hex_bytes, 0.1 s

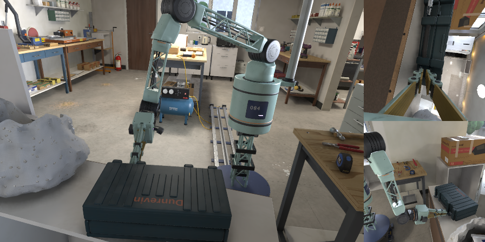R -149 496 735, -3 30 -95, -1 -95 -30, 9. Camera 1396, 2 39 92, 100 -6 0

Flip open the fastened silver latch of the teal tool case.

8E58687BF7497FA7F7DD1
